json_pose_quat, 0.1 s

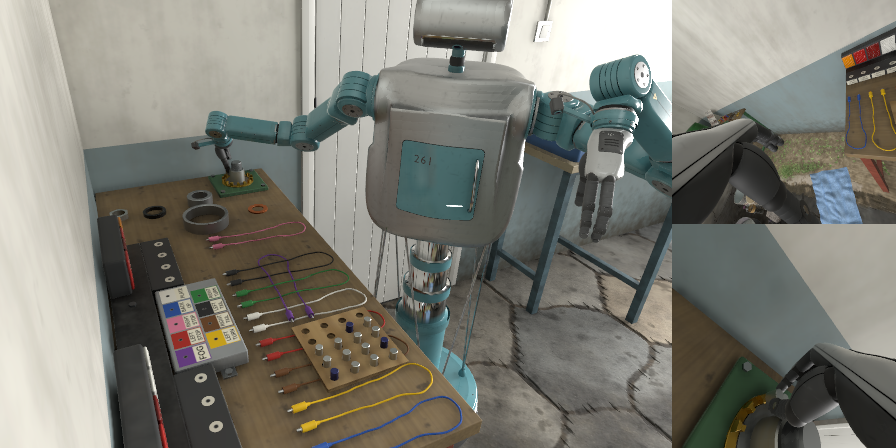R -137 -746 900, -12 14 -98, -87 -49 3, 3, tips 15 34 123, 16 60 125, 7 45 63. L 489 265 1215, 0 0 -100, -100 0 0, 96, tips 15 12 123, 21 -106 124, 4 -106 125. Base. Camera 1286 83 1578, -84 -25 -49, -30 95 3
{"right": {"position": [-0.137, -0.746, 0.900], "rotation": [0.031, -0.860, 0.502, 0.085], "gripper": 0.003, "thumb": [0.015, 0.034, 0.123], "index": [0.016, 0.060, 0.125], "middle": [0.007, 0.045, 0.063]}, "left": {"position": [0.489, 0.265, 1.215], "rotation": [0.000, 0.707, -0.707, 0.000], "gripper": 0.096, "thumb": [0.015, 0.012, 0.123], "index": [0.021, -0.106, 0.124], "middle": [0.004, -0.106, 0.125]}, "base": [0.000, 0.000, 0.000]}

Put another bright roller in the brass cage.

{"right": {"position": [-0.137, -0.744, 0.899], "gripper": 0.000, "thumb": [0.016, 0.044, 0.120], "index": [0.017, 0.049, 0.121]}}
